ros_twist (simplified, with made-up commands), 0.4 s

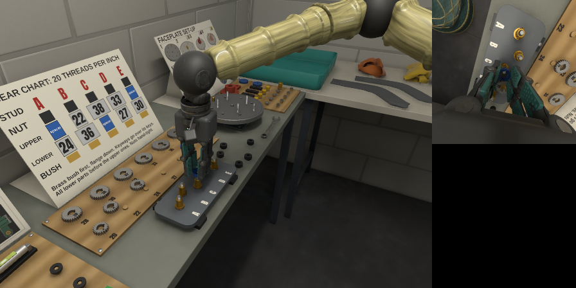R 739 -32 80, 0 0 -100, 96 27 0, 22. Camera 356 402 509, 51 -67 -53, -79 -61 1

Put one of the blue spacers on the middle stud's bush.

twist: {linear: {x: 0.000, y: -0.001, z: -0.020}, angular: {x: 0.00, y: 0.00, z: 0.07}}
gripper: {position: 0.000}
